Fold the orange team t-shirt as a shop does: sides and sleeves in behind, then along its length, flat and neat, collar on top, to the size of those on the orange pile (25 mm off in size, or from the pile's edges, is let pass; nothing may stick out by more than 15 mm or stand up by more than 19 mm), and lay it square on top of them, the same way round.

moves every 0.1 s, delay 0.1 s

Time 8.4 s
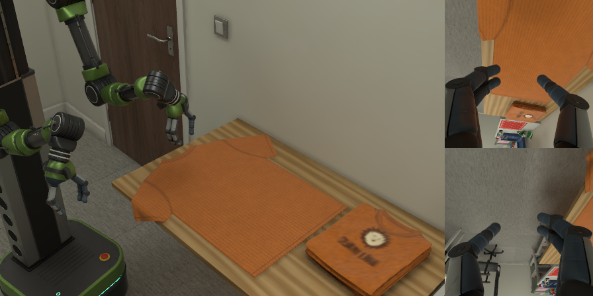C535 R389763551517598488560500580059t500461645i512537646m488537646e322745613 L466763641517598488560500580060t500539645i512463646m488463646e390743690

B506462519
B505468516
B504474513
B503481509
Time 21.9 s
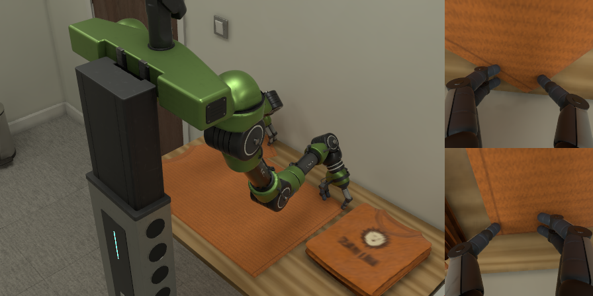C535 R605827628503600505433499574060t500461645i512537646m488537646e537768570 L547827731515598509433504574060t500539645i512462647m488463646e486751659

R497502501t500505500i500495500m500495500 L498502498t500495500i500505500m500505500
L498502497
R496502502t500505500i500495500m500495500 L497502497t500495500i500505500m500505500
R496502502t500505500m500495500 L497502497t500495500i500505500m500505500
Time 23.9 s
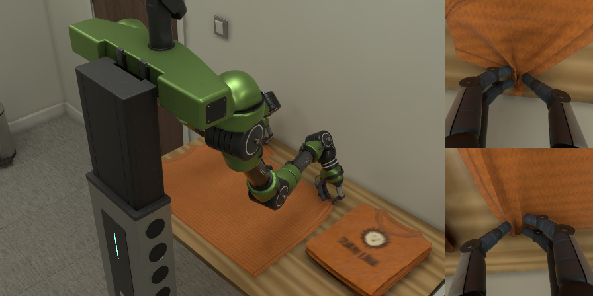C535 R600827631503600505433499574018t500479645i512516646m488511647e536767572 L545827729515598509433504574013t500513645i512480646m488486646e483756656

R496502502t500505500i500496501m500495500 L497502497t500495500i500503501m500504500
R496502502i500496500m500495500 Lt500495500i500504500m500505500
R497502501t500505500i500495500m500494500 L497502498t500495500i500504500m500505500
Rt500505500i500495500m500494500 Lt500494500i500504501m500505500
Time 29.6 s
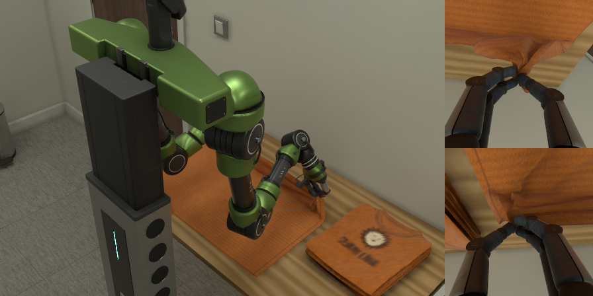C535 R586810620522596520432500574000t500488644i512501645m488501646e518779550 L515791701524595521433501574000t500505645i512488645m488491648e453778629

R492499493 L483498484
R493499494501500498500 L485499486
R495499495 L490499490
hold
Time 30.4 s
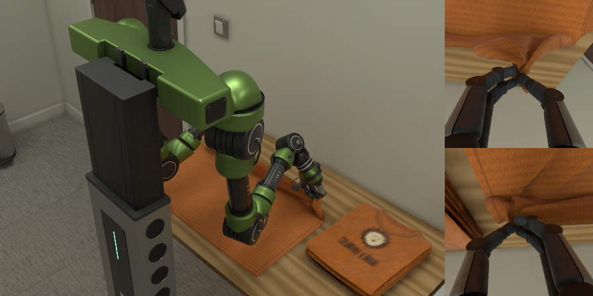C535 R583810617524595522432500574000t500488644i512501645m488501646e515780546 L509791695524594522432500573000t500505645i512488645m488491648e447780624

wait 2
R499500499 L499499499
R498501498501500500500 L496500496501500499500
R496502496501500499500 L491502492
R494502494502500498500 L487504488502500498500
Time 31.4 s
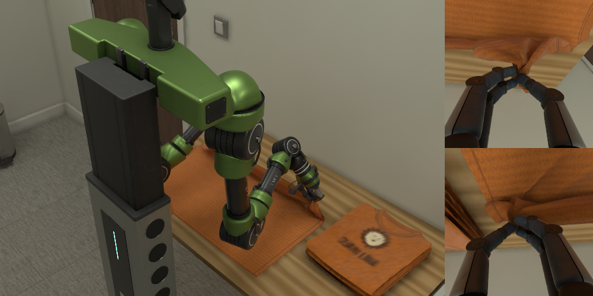C535 R581811615526593524432500574000t500488644i512501645m488501646e513780542 L504793691527593524433500574000t500505645i512488645m488491648e440781619

R491506491503500497500 L479513480503500497500
R490507490503500497500 L478515479503500497500
R490507490503500496500 L478517479503500497500
R490508491503500496500 L478520480503500496500
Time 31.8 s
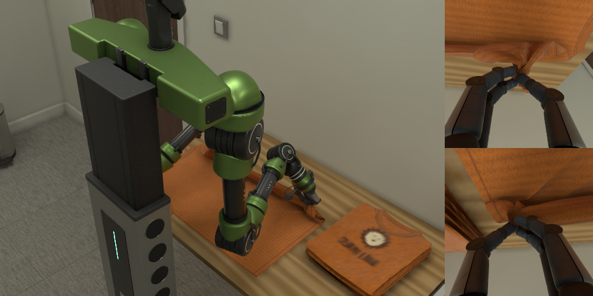C535 R577814612530591527432500574000t500488644i512501645m488501646e510781536 L496798684530591528432500574000t500505645i512488645m488491647e429781611

R491509491503500496500 L479522481503500496500
R492509492503500497500 L481524482503500496500
R492509492503500497500 L482524483503500497500
R493508493503500497500 L484524484503500497500
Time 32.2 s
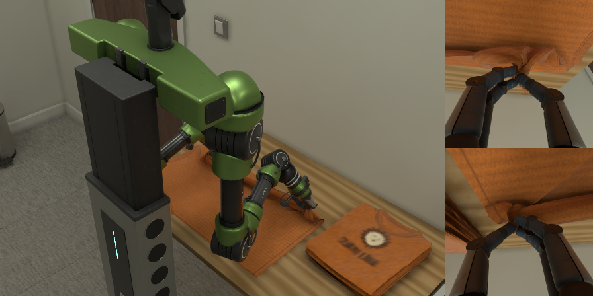C535 R575816610534589530433500574000t500488644i512501645m488501646e507781530 L490805678534589531432500574000t500504645i512488645m488491647e416779602

R493508494503500497500 L485524486
R495507495 L487522488502500498500
R495506495502500498500 L489519490502500498500
L493513493
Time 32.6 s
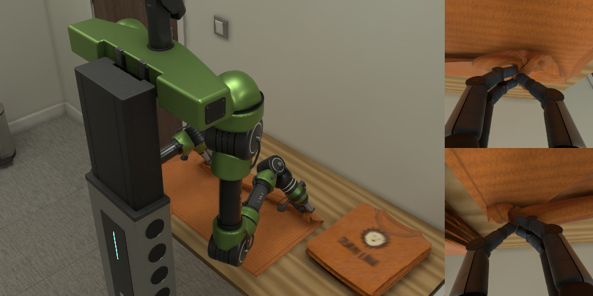C535 R573819608536587533433500574000t500488644i512501645m488501646e505781526 L486811675536588533432500574000t500504645i512488645m488491647e407776597

hold
hold
hold
hold
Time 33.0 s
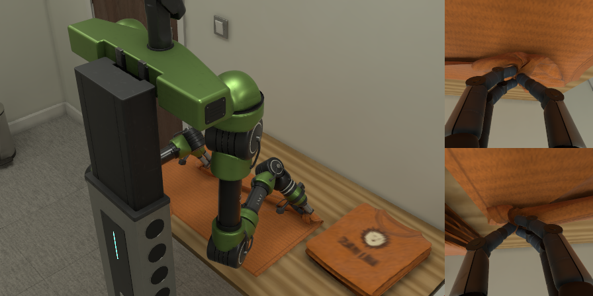C535 R572820608537587534433500574000t500488644i512501645m488501646e504781524 L484815673537587534432500574000t500504645i512488645m488491647e404774595

hold
R501500501 L501501501
R503501502 L503502503
R504501503 L505503505
R504501504 L506503505
R504500504 L506503505
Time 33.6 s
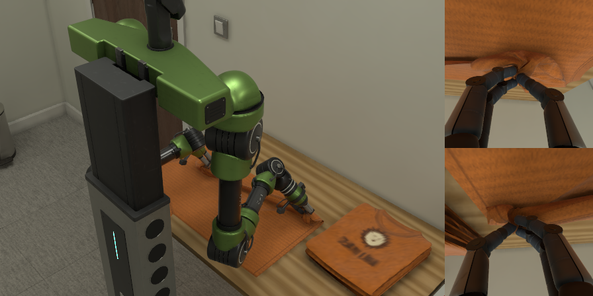C535 R573820608537587534433500574000t500488644i512501645m488501646e504781525 L485815674537587534432500574000t500504645i512488645m488491647e405775595

R504500504 L505503504
L503502503
hold
hold
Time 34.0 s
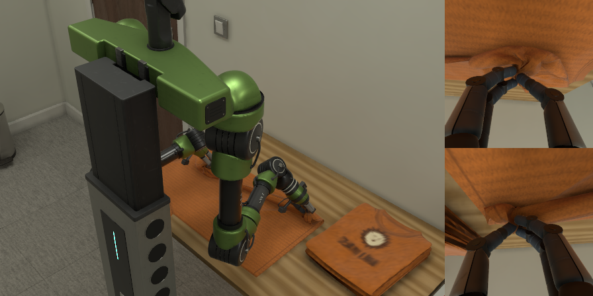C535 R574820610537587533433500574000t500488644i512501645m488501646e505781527 L487817675537587534432500574000t500504645i512488645m488491647e407775596

hold
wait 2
Rt500518490i500492494m500488492 Lt500481488i500512495m500515492
Rt500496499i500514501m500512500 Lt500507498i500493500m500493498
Rt500477501i500526502m500530500 Lt500527500i500477501m500475499
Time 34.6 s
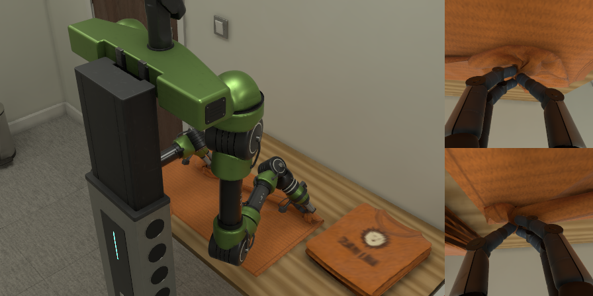C535 R574820610537587534433500574000t500488644i512503644m488502646e505781527 L487817676537587534432500574000t500505645i512488645m488491647e407776597

Rt500471502i500533502m500536500 Lt500534501i500474501m500472500
Ri500526501m500528500 Lt500528501i500480501m500476501
Rt500491500m500514500 Lt500513500i500491500m500489500
R500499499i500506500
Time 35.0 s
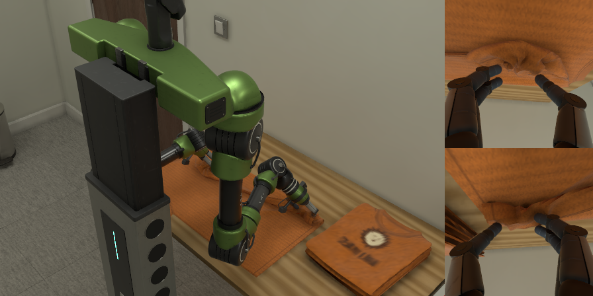C535 R574820610537587534433500574057t500462645i512535647m488536646e505781527 L487817676537587534432500574057t500537646i512463647m488464647e407776597

Rm500501500
hold
R500500498
L499499499
hold
R499499498
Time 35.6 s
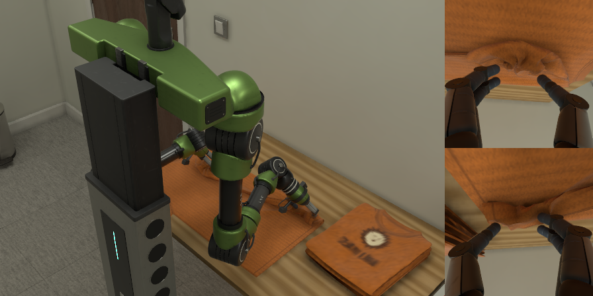C535 R575820609537587534433500574060t500461645i512538647m488538647e505781527 L487817676537587534432500574060t500539646i512462646m488462647e407776597

L499499499
hold
R500499498 L499499498
hold
R500499498
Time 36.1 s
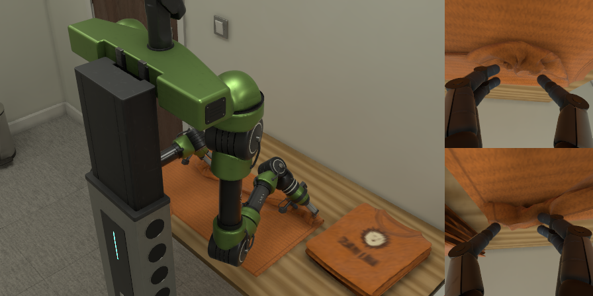C535 R574820609537587534433500574060t500461645i512538647m488538647e505781526 L487816675537587534432500574060t500539646i512462646m488462647e407775596

hold
L499499499
R500499498
hold
L499500499
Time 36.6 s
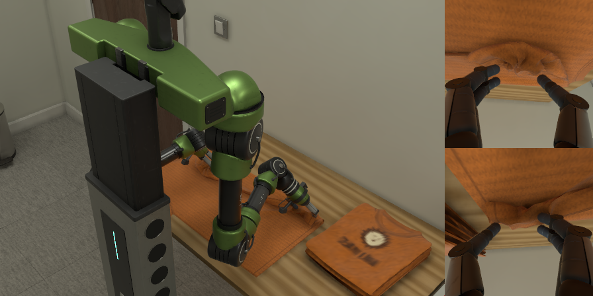C535 R575820609537587534433500574060t500461645i512538647m488538647e504781526 L487816675537587534432500574060t500539646i512462646m488462647e406775596

R499499498
L499499499
L499499499
hold
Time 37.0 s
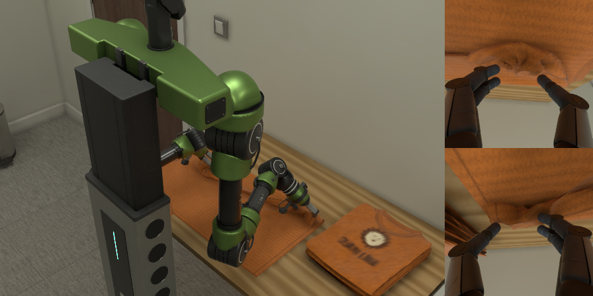C535 R575820608537587534433500574060t500461645i512538647m488538647e504781526 L487816675537587534432500574060t500539646i512462646m488462647e406775596

hold
R500497500498500503500t500493500i500507500m500507500 L501498502498500502500
R500494501495500505500t500485500i500515500m500515500 L504496504495500505500
R499490502492500509500t500484500i500516500m500516500 L507493507492500509500
R498489503490500511500 L508491509490500511500
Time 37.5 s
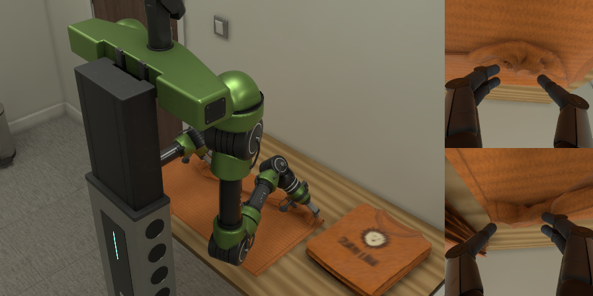C535 R575819608535588532433500574073t500454646i512544647m488544647e505781527 L487816675535588532432500574060t500539646i512462646m488462647e408776597

R498487503488500513500 L509490511488500513500
R499486503487500514500 L510489512487500514500
R499485503487500514500m500501500 L511489512487500514500
R498486503488500513500 L510489511488500513500
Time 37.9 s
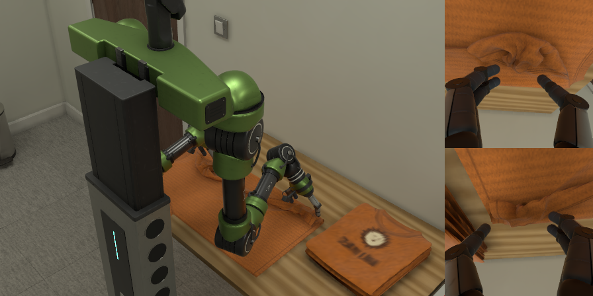C535 R574815609521596519433500574094t500444645i512555647m488555647e510781536 L490813679521596519432500574060t500539646i512462646m488462647e421780605

R498488502489500512500 L509490509489500511500
R498490502491500510500 L507491507491500510500
R499493501 L504494504
L502496502
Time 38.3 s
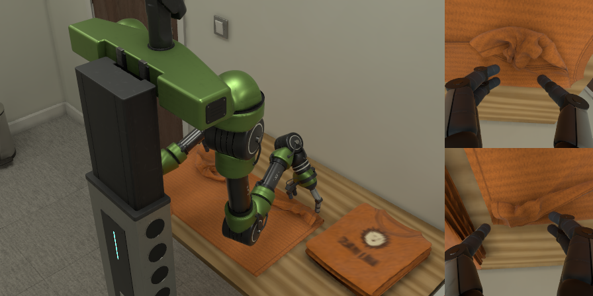C535 R573812610509599509433500574094t500444645i512555647m488555647e515780545 L493811682510599509432500574060t500539646i512462646m488462647e433781614

L500498500498500501500
hold
R499499499
hold
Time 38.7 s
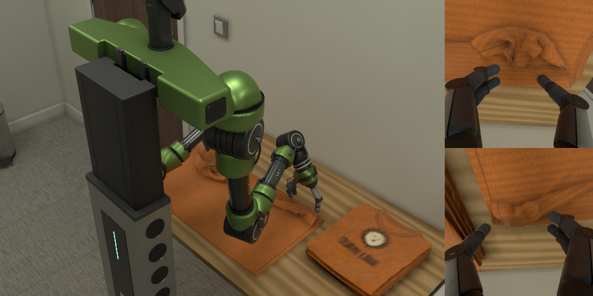C535 R573811610507600506433500574094t500444645i512555647m488555647e516779547 L493810682507600506433500574060t500539646i512462646m488462647e436781616

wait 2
R500500501t500505500i500495500m500495500 L502501502t500492500i500508500m500508500
R500501504502500499500 L504503504t500488500i500512500m500512500
R500502507503500498500t500505500m500495500 L506506506500500499500t500488500i500512500m500512500
R500504508505499497500t500505500i500495500m500495500 L506508507t500497499i500502499m500502499
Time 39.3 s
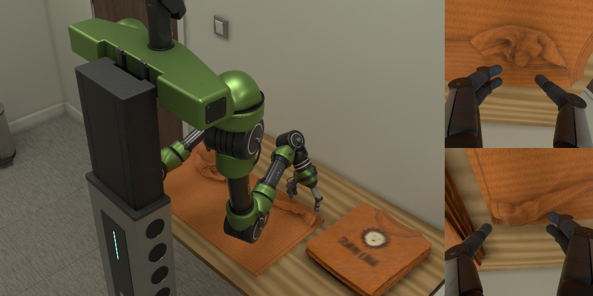C535 R573811610507600506433500574090t500446645i512553647m488553647e516779548 L493810683507600506433500574053t500535646i512465647m488465647e437781617

R501507509506499496500t500505500i500495500m500495500 L507511508500500498500t500488497i500509498m500509498
R501509509506500496500t500501500i500499500m500499500 L507512508499500498500t500498500i500501500m500502500
R501511508506500496500t500508500i500494500m500494500 L507514508t500488497i500509499m500509498
R500513507507500496500t500501500i500498500m500498500 L507515507499500498500t500502501i500501501m500501501
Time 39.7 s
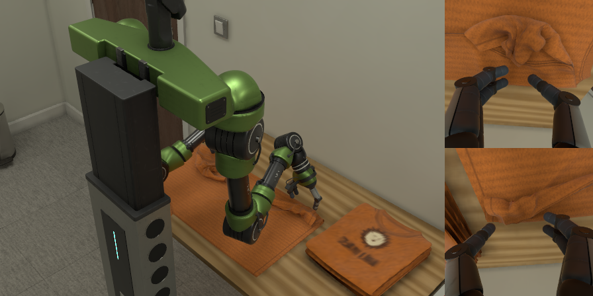C535 R574813614511599512432498573078t500452645i512547647m488547647e515780546 L496814686508600505433502574029t500522644i512476645m488476646e438781618

R501515505507499496500t500507500i500495500m500495500 L506517506t500495499i500504500m500504500
R501516503506499496500t500498500i500501500m500501500 L505517505500500498500t500505502i500498501m500498501
R501517502 L504517504
R501517501 L503516503
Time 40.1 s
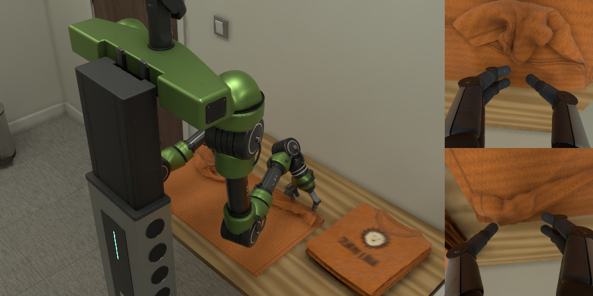C535 R574818616515597519432496573070t500457646i512544647m488544647e514780544 L498819688510599504433504574024t500520644i512479646m488479646e440781619

R500517501 L502515502
R500515500 L502512501
R500511499 L501508500
L500504500
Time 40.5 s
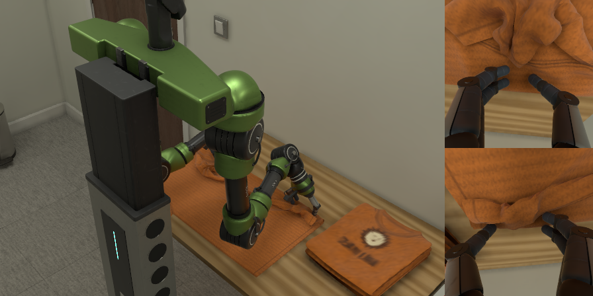C535 R575823616516597520431496573074t500454645i512545647m488545647e513780542 L499824689510599504433504574030t500524646i512477646m488477646e440781619

hold
hold
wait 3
Rt500499500
R500499500
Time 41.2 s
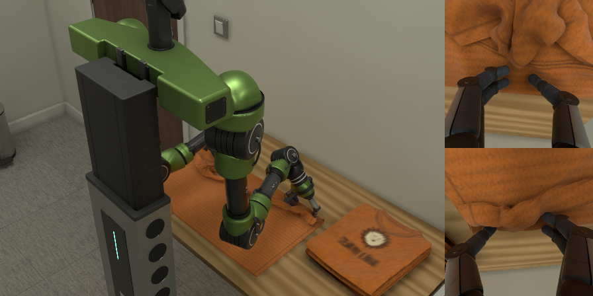C535 R575825616516597521431496573075t500453645i512545647m488545647e513780542 L500825689511599504433504574030t500524646i512477646m488477646e440781619

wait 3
R497500496 L495499495
R495500492 L490499491
R492500489 L486499488
R492499488 L485499486
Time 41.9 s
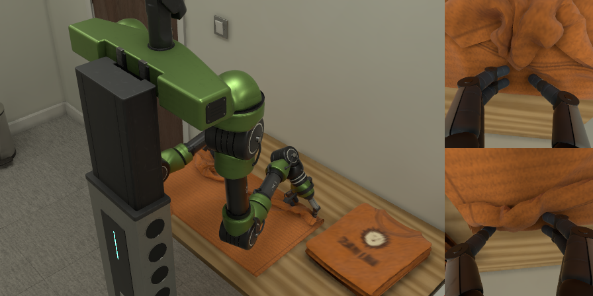C535 R574825616516597520431496573075t500453645i512545647m488545647e513781541 L498825688511599504433504574030t500524646i512477646m488477646e438781618

R492499488 L485499486
R492500489 L485500486
R492500489 L485500487
R492500489 L484500487
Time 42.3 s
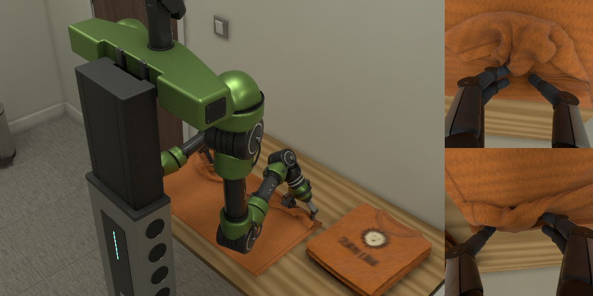C535 R572825612516597521431496573075t500453645i512545647m488545647e511781538 L494825684511599504433504574030t500524646i512477646m488477646e434781614

R492500488t500501500 L484499487
R492499488 L484499486
R491499488 L484500486
R491500488 L484500486
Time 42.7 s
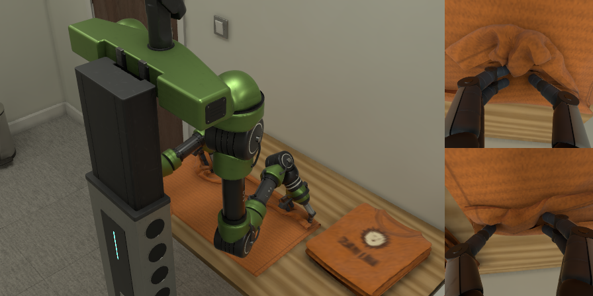C535 R570825609516597521431496573075t500453645i512545647m488545647e509781534 L489825681511599504433504574030t500524646i512477646m488477646e429781610

R492499489 L484500486
R492500489t500499500 L485499487
R494499492
L494499495
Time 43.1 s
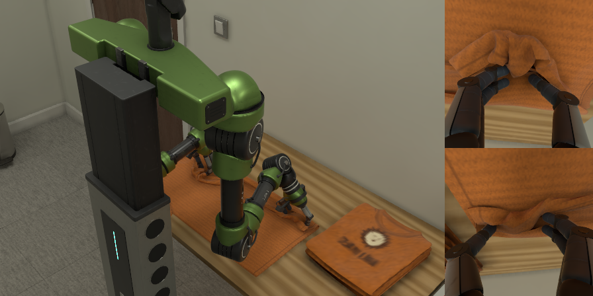C535 R567825606516597521431496573074t500454645i512545647m488545647e507781530 L484825676511599504433504574030t500524646i512477646m488477646e424780606

hold
hold
R499500499
hold
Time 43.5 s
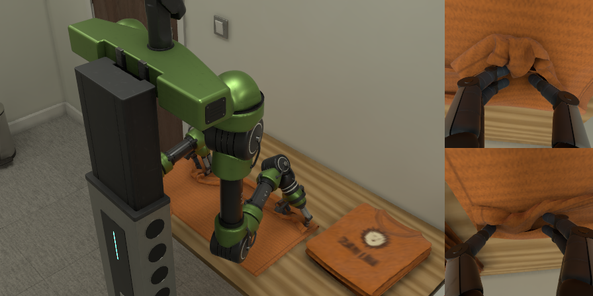C535 R566825604516597521431496573075t500453645i512545647m488545647e506781529 L482825675511599504433504574030t500524646i512477646m488477646e422780605

hold
hold
R500500499t500505500i500495500m500495500 L498500498t500495500i500505500m500504500
R501500498499500501500 L497500497
Rt500505500i500495500m500495500 L496499496t500495500i500505500m500504500
